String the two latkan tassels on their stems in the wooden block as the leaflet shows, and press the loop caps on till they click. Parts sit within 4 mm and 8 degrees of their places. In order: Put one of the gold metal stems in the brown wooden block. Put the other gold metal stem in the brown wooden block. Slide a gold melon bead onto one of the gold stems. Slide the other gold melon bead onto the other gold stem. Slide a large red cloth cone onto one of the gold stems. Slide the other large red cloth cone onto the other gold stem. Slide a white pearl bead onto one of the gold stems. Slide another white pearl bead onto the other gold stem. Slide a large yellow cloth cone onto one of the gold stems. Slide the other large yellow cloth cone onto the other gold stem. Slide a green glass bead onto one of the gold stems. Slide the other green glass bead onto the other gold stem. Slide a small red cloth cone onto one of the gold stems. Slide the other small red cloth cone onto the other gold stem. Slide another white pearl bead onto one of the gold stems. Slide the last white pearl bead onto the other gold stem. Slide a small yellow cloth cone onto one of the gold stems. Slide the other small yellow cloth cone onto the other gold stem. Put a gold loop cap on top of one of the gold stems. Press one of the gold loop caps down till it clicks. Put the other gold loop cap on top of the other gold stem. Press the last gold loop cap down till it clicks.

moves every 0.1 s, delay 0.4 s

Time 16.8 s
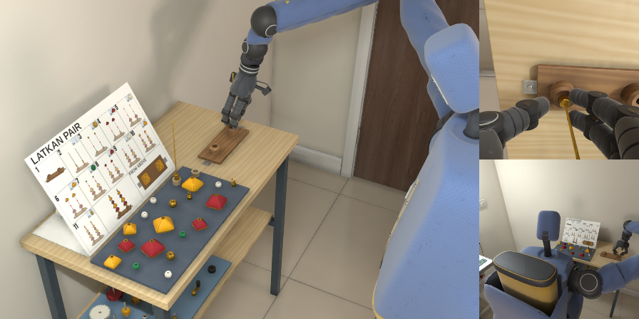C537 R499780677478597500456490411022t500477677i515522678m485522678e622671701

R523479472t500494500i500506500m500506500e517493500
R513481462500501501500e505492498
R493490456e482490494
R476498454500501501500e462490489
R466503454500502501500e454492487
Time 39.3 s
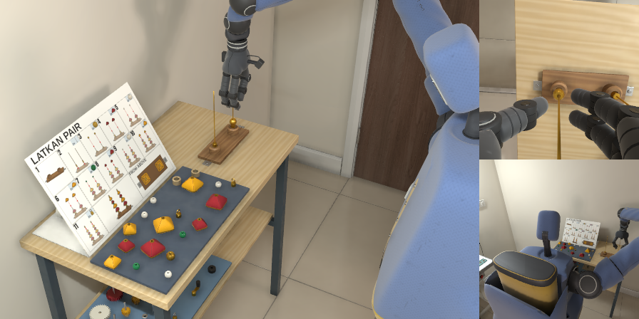C537 R501759674500600500454500411027t500474677i515524678m485524678e608646685

R481508448e465498487
R480508447e464499486
R481506449e465501486
R481507449e464502485
R481506449e464502483
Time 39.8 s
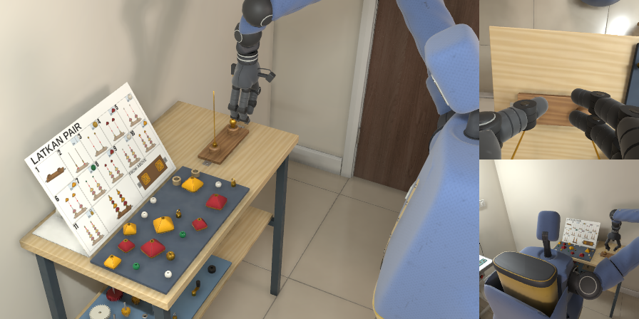C537 R506760651500600501454501411027t500474677i515524678m485524678e610643684

R480507448e463503482
R480507448e463504480
R481507448e463504479
R481507449e464505477
R480507448e463506476
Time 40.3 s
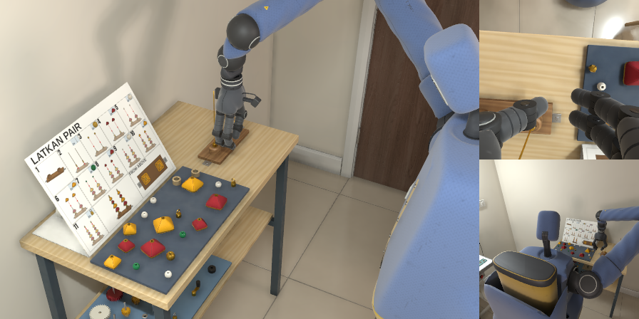C537 R497764627500600501454501411027t500474677i515524678m485524678e590642675

R481507449e464507475
R481506450e466507474
R481508450e466508471
R481507449e467508469
R481507449e467509468
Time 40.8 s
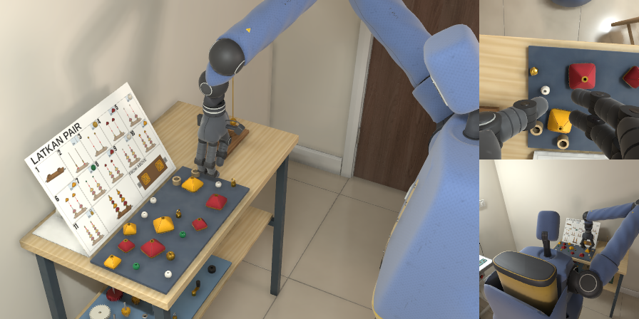C537 R485769598500600501454501411027t500474677i515524678m485524678e569643661

R481507449e468509467
R481507449e470510466
R482508448e470511464
R481507448e471512462
R481506451e474511462
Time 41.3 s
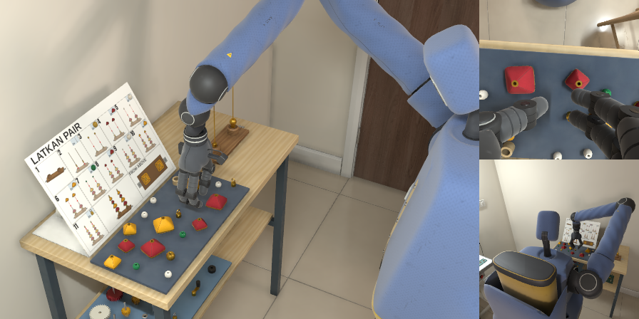C537 R475773574501600501454501411027t500474677i515524678m485524678e550645644

R483507455e478511465
R486505462e482510471
R491503473e488508480
R495502483e493506488
R498500492e497504496
